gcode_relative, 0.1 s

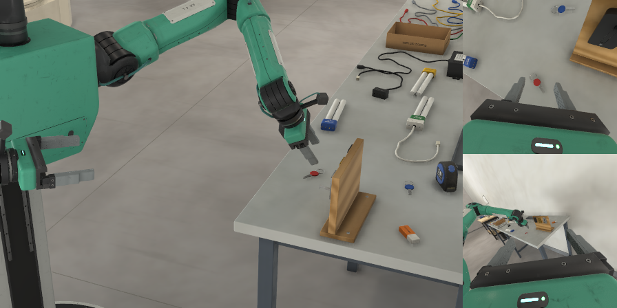R 459 -97 1153, 35 93 -7, 93 -35 -13, 110. L 476 581 940, 16 52 -84, 60 -72 -34, 62. Base. Camera 1593 -781 1825, -64 62 -46, 69 72 1

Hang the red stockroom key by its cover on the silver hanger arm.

T2 G91 G1 X-2.3 Y2.5 Z-3.4 A-1.2 B-2.6 C6.0 S62.0
